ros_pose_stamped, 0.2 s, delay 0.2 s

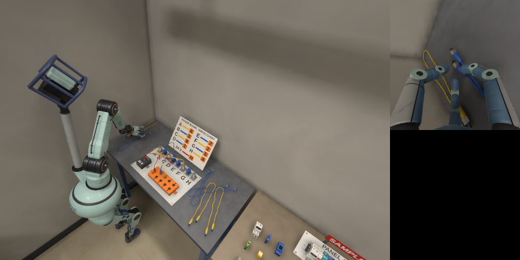R 487 238 39, 76 3 -65, -65 -1 -76, 27, tips 0 -22 147, 19 11 146, -19 11 146. Base. Camera -207 -948 1191, 60 48 -64, 67 -74 7
pose: {position: {x: 0.4868, y: 0.2376, z: 0.0388}, orientation: {x: -0.649, y: 0.634, z: -0.289, w: 0.304}}
gripper: {position: 0.0273}
thumb: {thumb_x: 0.0000, thumb_y: -0.0215, thumb_z: 0.1468}
index: {index_x: 0.0188, index_y: 0.0111, index_z: 0.1464}
middle: {middle_x: -0.0187, middle_y: 0.0108, middle_z: 0.1463}
base: {forward: 0.0000, left: 0.0000, turn_left: 0.000}

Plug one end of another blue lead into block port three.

pose: {position: {x: 0.5006, y: 0.2397, z: 0.0152}, orientation: {x: -0.650, y: 0.634, z: -0.289, w: 0.305}}
gripper: {position: 0.0271}
thumb: {thumb_x: 0.0000, thumb_y: -0.0209, thumb_z: 0.1468}
index: {index_x: 0.0193, index_y: 0.0112, index_z: 0.1460}
middle: {middle_x: -0.0185, middle_y: 0.0106, middle_z: 0.1461}
base: {forward: 0.0001, left: 0.0000, turn_left: 0.000}
